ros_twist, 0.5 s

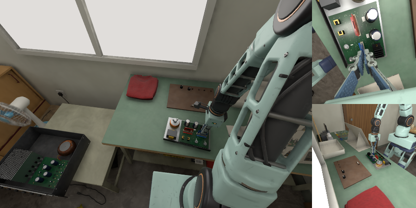R 349 -73 67, 0 0 -100, 99 -15 0, 4. Base. Camera -4 143 696, 62 7 -78, 11 -99 0

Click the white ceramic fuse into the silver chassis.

twist: {linear: {x: 0.065, y: 0.008, z: 0.059}, angular: {x: 0.14, y: -0.01, z: 0.03}}
gripper: {position: 0.016}
cmd_vel: {linear: {x: 0.000, y: 0.000}, angular: {z: 0.000}}
